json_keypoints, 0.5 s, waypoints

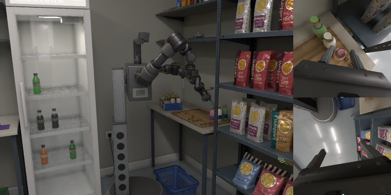R 398 -289 1203, -1 0 -100, 96 28 -1, 110. L 720 48 962, 50 -35 -79, -57 -82 0, 52. Base. Camera -184 -2096 1499, 14 97 -20, 99 -15 -2
{"right": {"points": [398.9, -289.3, 1323.3, 335.8, -307.3, 1203.6, 460.6, -271.0, 1202.9]}, "left": {"points": [659.7, 90.5, 1057.0, 699.7, 18.9, 962.3, 740.8, 77.7, 962.4]}, "base": [0.0, 0.0, 0.000]}

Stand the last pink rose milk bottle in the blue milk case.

{"right": {"points": [398.8, -289.6, 1323.1, 335.5, -308.0, 1203.6, 460.2, -271.2, 1202.6]}, "left": {"points": [659.0, 90.7, 1044.5, 699.7, 18.8, 950.3, 740.8, 77.8, 950.5]}, "base": [0.4, 0.0, 0.001]}
